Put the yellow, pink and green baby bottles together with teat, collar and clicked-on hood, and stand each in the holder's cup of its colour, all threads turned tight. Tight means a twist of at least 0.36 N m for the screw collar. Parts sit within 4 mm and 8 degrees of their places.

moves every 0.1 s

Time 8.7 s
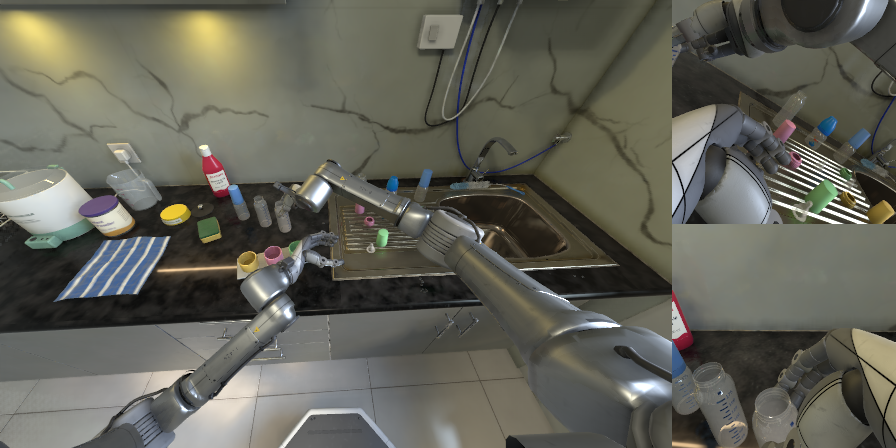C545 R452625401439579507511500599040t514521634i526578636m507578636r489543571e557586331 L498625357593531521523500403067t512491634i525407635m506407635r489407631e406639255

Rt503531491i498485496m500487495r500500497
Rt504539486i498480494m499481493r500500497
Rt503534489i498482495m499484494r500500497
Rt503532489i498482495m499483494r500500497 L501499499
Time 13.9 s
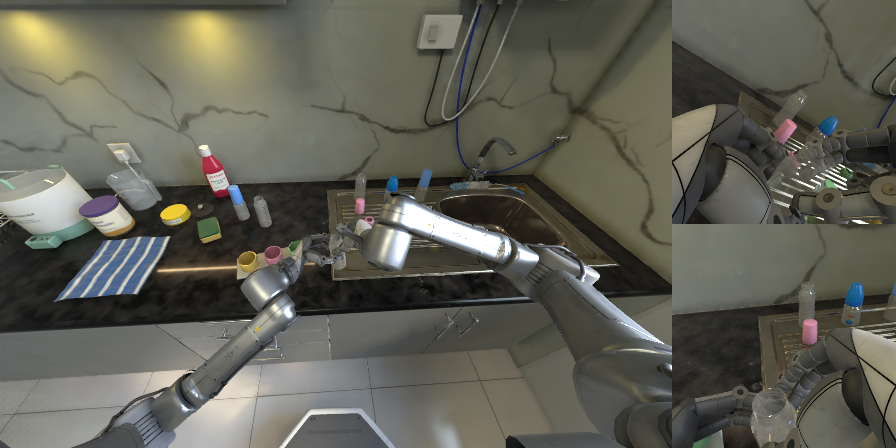C545 R500619357445581520536502593038t514522634i526576636m507575635r489546560e604594313 L498626357593531521522500403035t514475633i525426635m507424635r489425631e406639255

R500498499t500499500i500501500m500502500 Lt504459484i497524492m500514496r500507498
R500498499i500502500m500502500 Lt504459484
R504495500t499496500i500505500m500505500 Lt504460484r500506499
R512490501501501500500t499494500i500508500m500507500r500498505 Lt504459484
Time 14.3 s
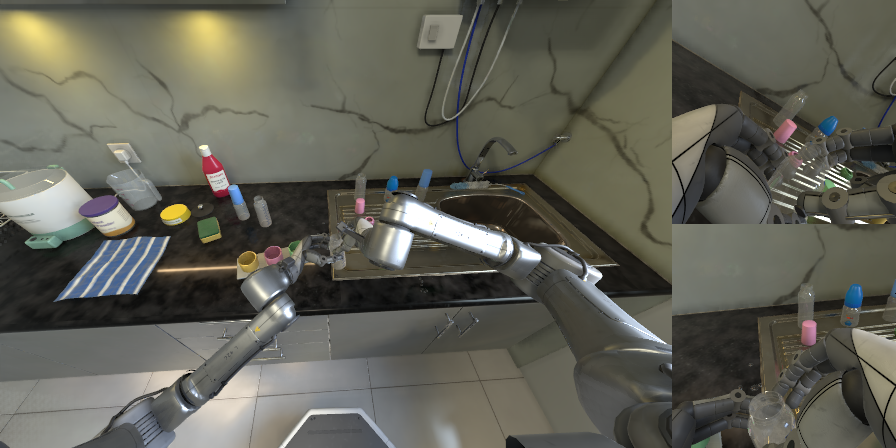C545 R501618357445581520537502593044t513519634i526580636m507579635r489546561e604593313 L498626357593531521523500403033t514475634i524426635m507425635r489426631e406639255

R522490506501505500500t499496500i500506500r500499506 Lt504459484
R532495512502509500500r500499507e518496489 Lt504459484r500506498
R536501518503513499500t500501500r500499506e515501488 Lt504459484
R534506522503516498500t500501500r500499505 Lt504459484
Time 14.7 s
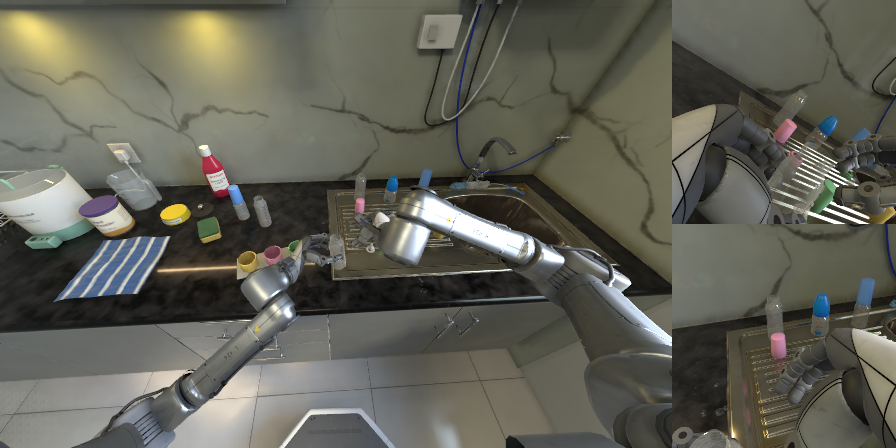C544 R515617364449581530550499587051t513517634i526584636m507584635r489544569e611591310 L498626357593531521523500403033t514475634i524426635m507425635r489427631e405639256

R530510526503518498500r500499503 Lt504459484
R526513529503519498500 Lt504459484
R523514530503519497500e492494510 Lt504459484
R522514532503518497500e492474521 Lt504459484
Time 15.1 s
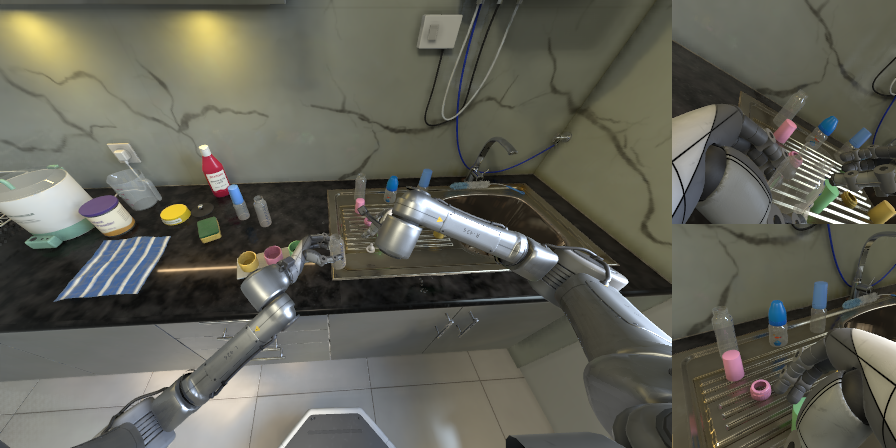C545 R525622375460581543568495573051t513517634i526584636m507584635r489543571e610591310 L498626357593531521523500403033t514475634i524426635m507425635r489427631e405639256

R521513533503518496500e490465527 Lt504459484
R521512534503518496500e485469526 Lt503459484
R520511534502518496500e479478523 Lt503459484
R521511534502518497500e478486519 L500499499t503459484
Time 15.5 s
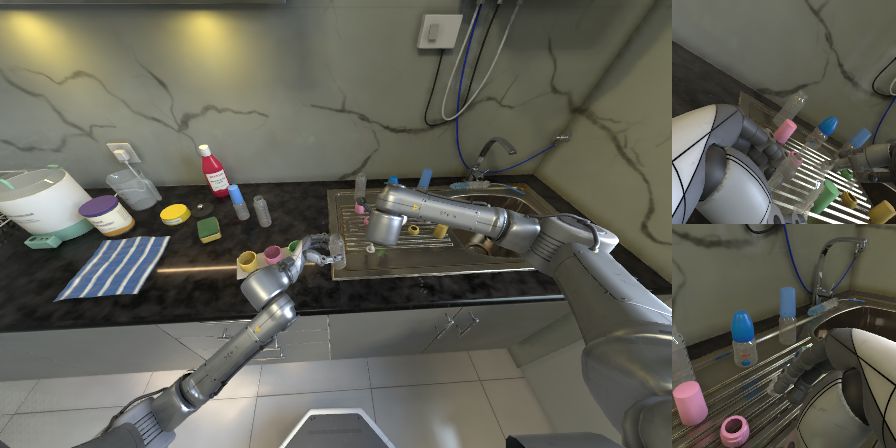C545 R536628392479580556586488550051t513517634i526584636m507584635r489543571e605579320 L498626357593531521523500403033t514475634i524426635m507425635r489427631e406639255

R522510533502518497500e477487518 Lt503459484i499524492
R522510532501518496500e474482520 Lt503459484
R524509532501517496500e472477521 Lt503459483
R525508531501515497500e473476519 Lt503459483i497523492
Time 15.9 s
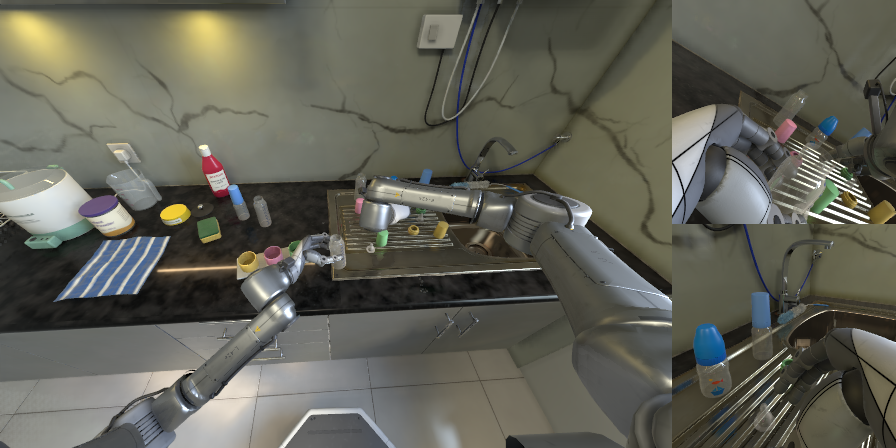C545 R547633407498579561595482526051t513517634i526584636m507584635r489543571e595572327 L498626357593531521523500403033t514475634i526426635m507425635r489426631e406639255

R523508526501511497500e478481514 Lt503459484
R518508519500506498500e483486510 Lt503459484
R511507511e490494505 Lt503459484
R505503504500501500500e495499502 Lt503459483
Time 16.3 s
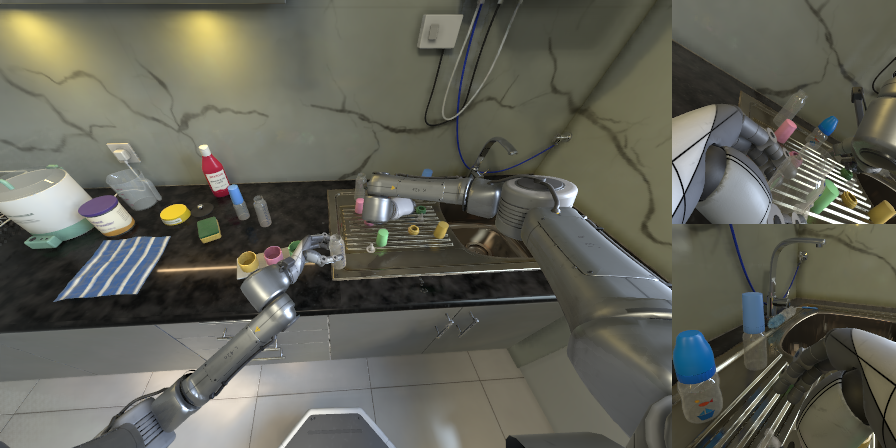C545 R554636414504579561596480519051t513517634i526584636m507584635r489543571e589565332 L498626357593531521523500403033t514475634i525426635m507425635r489426631e406639255

Lt503459483
Lt503459483
Lt503459483
R500503500t501504500i500496500m500496500 Lt503459484
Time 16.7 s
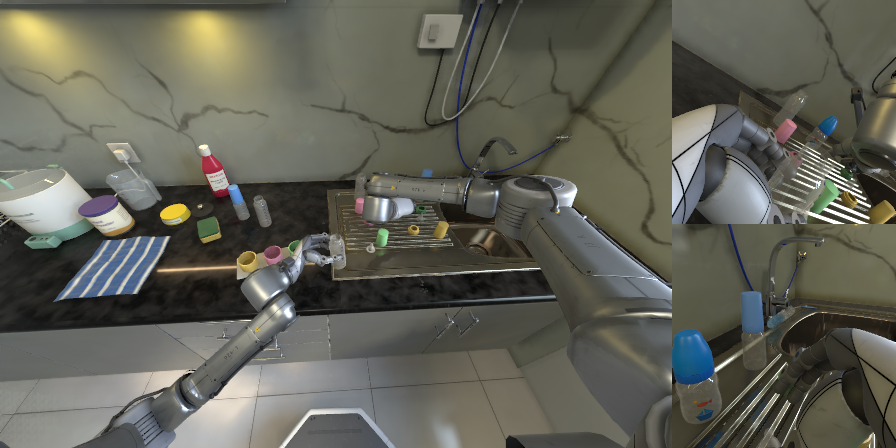C545 R554636414505579561596480518051t513517634i526584636m507584635r489543571e589565332 L498626357593531521523500403033t514475634i525426635m507425635r489426631e406639255

R500511502t501507500i500492500m500493500e490501503 Lt503459484
R500516504499500500500t502510500i500489500m500490500e485500505 Lt503459483
R500516505t502511500i500489500m500489500e483498506 Lt503459483
R500514504t502511500i500489500m500489500e484500505 Lt503459483
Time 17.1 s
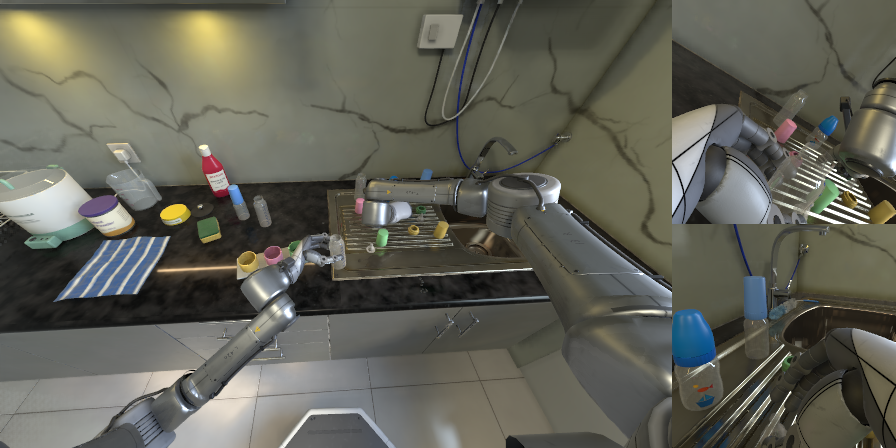C545 R554643416505580560596481518031t515526634i526574636m507574635r489543571e584565333 L498626357593531521523500403033t514475634i525426635m507425635r489426631e406639255

R500511503t502510500i500489500m500489500e486501504 Lt503459483
R500509501t502510500i499494500m500494500e489502503 Lt503459483
R500505500t501504500i499494500m500494500e492501502 Lt503459483
R500502500t500500499i499498499m499498499e493500502 Lt503459484
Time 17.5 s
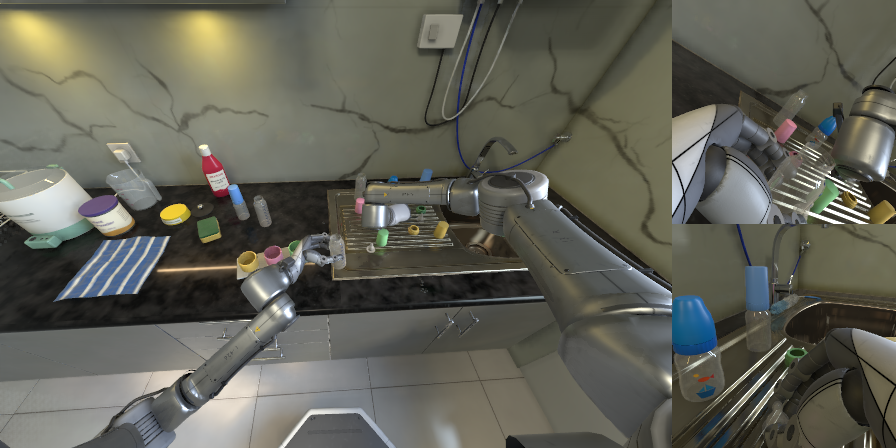C545 R554647417505580560596481518012t516536635i525564636m507565636r489543571e580565335 L498626357593531521523500403033t514475634i525426635m507425635r489426631e406640255

R500502500t500503499i500496499m499495498r500500499 Lt503459484
Rt500505498r500500497 Lt503459483
Rt500506498 Lt503459483
Rt500506498r500500497 Lt503459483
Rt500505498r500500497 Lt503459483
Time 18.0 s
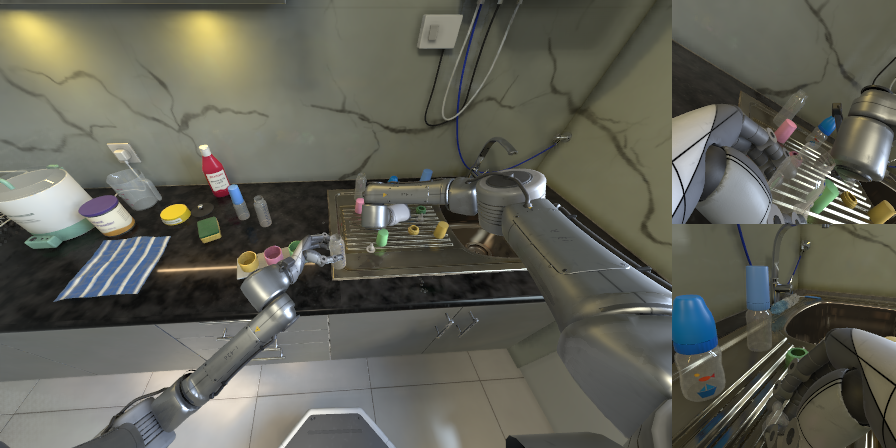C545 R554647418505580560596480518011t516536634i526562635m507564635r489544568e579564335 L498626357593531521523500403033t514475634i525426635m507425635r489426631e406639255

Rt500505499r500500497 Lt503459483
R498497497 Lt503459484m499513496
R493489492500499500500t500505499r500501497 Lt503459484
R486481484499496500500t500504499r500501498 Lt503459483
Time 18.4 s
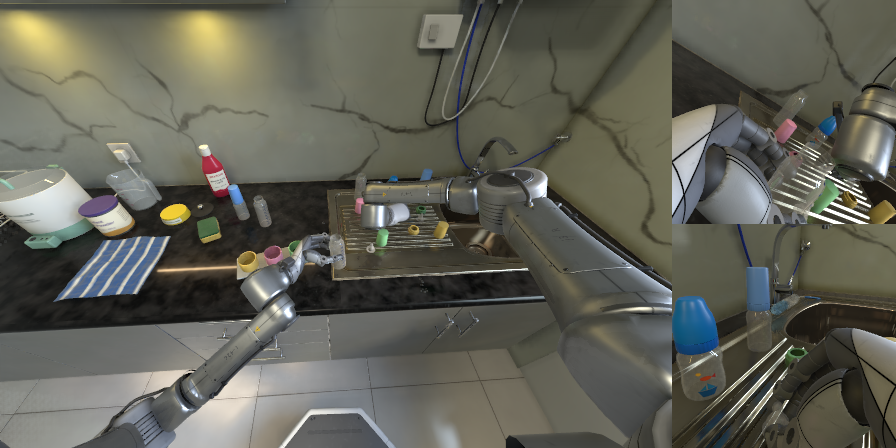C545 R554646417505580560596480519011t516536634i526562636m507564635r489544565e580563335 L498626357593531521523500403033t514475634i525426635m507425635r489426631e406639255

R478475475498491499500t499503499m500498499r500501499 Lt503459483
R472473469498487499500t499504499m500497499 Lt502459483
R470473466497484499500t499505499i499497499 Lt502459483
R471473465496482499500t500506499 L500499499500499500500t502459483
